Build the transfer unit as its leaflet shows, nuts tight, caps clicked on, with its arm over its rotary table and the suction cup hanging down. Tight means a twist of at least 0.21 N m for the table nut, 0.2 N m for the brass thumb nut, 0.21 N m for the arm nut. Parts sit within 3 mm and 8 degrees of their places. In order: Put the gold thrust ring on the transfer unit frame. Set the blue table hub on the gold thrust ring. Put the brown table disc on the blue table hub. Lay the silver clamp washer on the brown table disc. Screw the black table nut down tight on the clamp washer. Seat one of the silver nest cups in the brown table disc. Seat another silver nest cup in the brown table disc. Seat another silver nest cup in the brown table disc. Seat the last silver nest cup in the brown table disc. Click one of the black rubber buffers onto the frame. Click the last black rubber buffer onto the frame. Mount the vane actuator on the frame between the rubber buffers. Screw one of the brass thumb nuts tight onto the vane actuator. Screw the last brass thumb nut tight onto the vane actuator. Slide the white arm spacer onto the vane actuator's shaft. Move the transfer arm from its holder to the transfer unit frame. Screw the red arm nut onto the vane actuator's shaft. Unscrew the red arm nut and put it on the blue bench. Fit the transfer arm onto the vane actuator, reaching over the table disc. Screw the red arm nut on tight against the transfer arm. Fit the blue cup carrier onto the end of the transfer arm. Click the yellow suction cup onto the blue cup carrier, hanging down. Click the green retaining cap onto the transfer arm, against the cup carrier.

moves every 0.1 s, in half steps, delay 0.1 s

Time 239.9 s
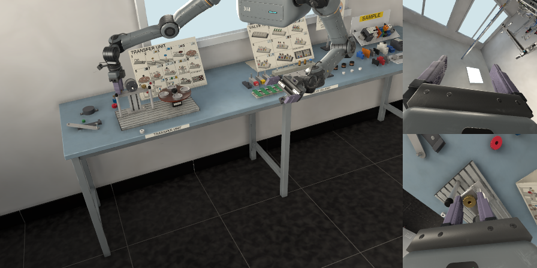C533 R371722712500600500494500600033e444645736 L557664572434472430558540429094e650671680

R500500500499394498500e487480502
R498498501498400501500
R500500500498438501500
R500500500500480500500
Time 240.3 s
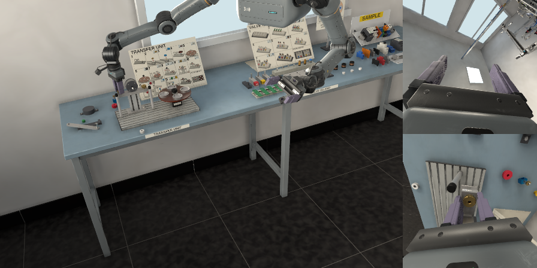C533 R371722712500600499427500569033e442641737 L557664572434472430558540429094e650671680

hold
R500500500500500500467
hold
hold
hold
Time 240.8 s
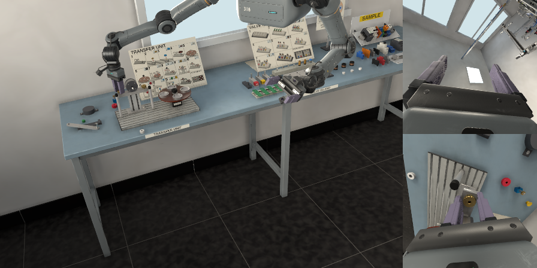C533 R371722712500600499425500566033e442641737 L557664572434472430558540429094e650671680

hold
hold
hold
hold
R500500500500546500500
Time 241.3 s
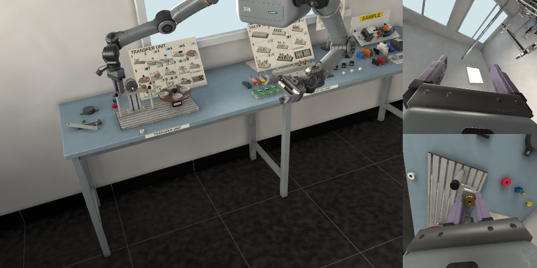C533 R371722712500600499425501566026e442641737 L557664572434472430558540429094e650671680

R500500500502592499500
R500500500502606499500e512520496
R500500500500606500500
R500500500500608500500
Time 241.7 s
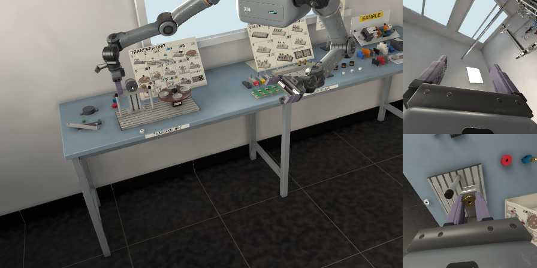C533 R371722712500600499490501599026e444645736 L557664572434472430558540429094e650671680

R498500501500608500500e516526492
R498500501500606500500
R498500501500608500500
R500500500500608500500
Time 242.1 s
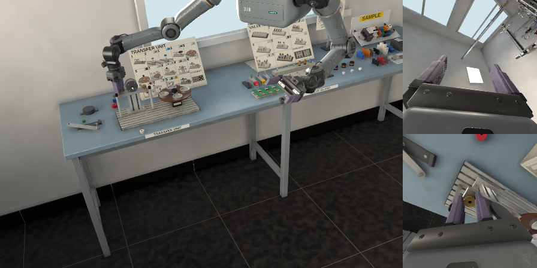C533 R371722712500600499566501575026e448651734 L557664572434472430558540429094e650671680

R500500500500606500500e527534482
R498500501499606498500
R498500501499608498500
R500500500502608499500
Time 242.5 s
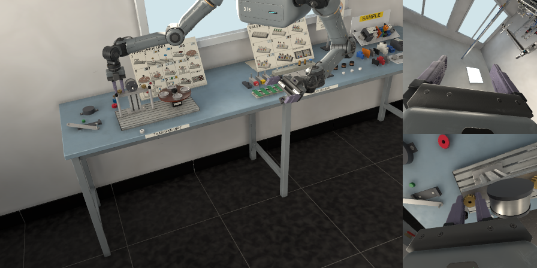C533 R371722712500600499600500503026e454657731 L557664571434472430558540429094e650671680

R500500500502608499500
R500500500499606498500
R500500500499606498500
R500500500500606500500
